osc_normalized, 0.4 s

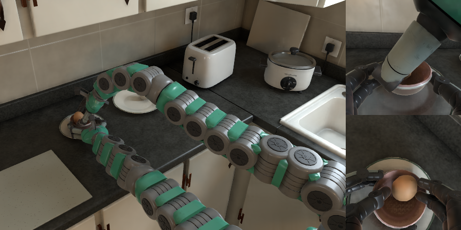R 1006 -347 54, 60 4 -80, 39 -89 24, 40, tips 0 -29 145, 12 30 147, -12 27 147. L 986 -334 39, 83 -53 -17, -53 -85 0, 72, tips 0 48 145, 12 -44 146, -12 -39 146. Camera 280 512 837, 31 -76 -57, -91 -41 5

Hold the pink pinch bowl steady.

[-0.003, -0.002, 0.003, 0.000, 0.000, 0.000, 0.18, 0.000, -0.009, 0.003, 0.000, 0.000, 0.000, 0.000, 0.020, 0.001, 0.000, 0.001, 0.000, 0.000, 0.000, 0.000, 0.08, 0.000, 0.000, 0.000, 0.000, 0.000, 0.000, 0.000, 0.000, 0.000]
